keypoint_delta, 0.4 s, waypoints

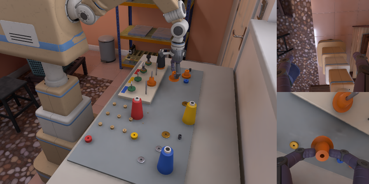R 178 513 820, 1 100 0, -8 0 100, 22, tips 0 -21 130, 0 18 131. L -449 424 1423, 0 100 0, 94 0 -35, 126, tips 0 75 146, 0 -74 147. Base. Camera 1480, 0 60 80, 100 0 0

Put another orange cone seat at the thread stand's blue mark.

R362466451496500516500500486t500505498i500492496 L500499499500501501500501501
